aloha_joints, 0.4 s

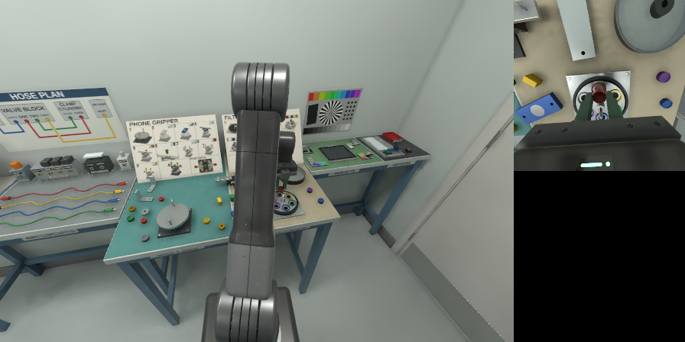R joints 11 39 86 0 55 -19, 536 -162 70, 0 0 -100, 13 -99 0, 24. Torso joints 446. Base. Camera -82 -8 648, 79 -6 -62, -8 -100 0
[0.196, 0.676, 1.503, -0.002, 0.962, -0.330, 0.22, 0.446, 0.000, 0.000, 0.000]

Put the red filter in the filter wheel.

[0.198, 0.683, 1.505, -0.001, 0.954, -0.332, 0.00, 0.446, 0.000, 0.000, 0.000]
